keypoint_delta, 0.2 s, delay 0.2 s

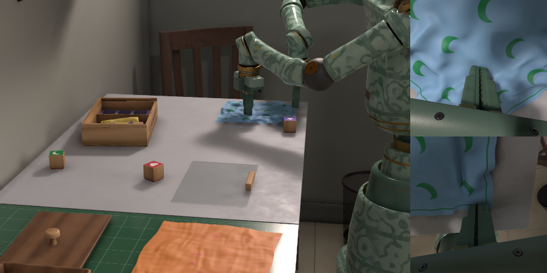R 293 637 2137, -1 100 0, 1 1 100, 2. L 132 637 2052, -1 100 2, 44 2 -90, 2. Base. Camera 650, 0 33 94, 100 0 0

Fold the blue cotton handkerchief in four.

R505504504500501499504501508 L495502498502501495498501503 B500500500
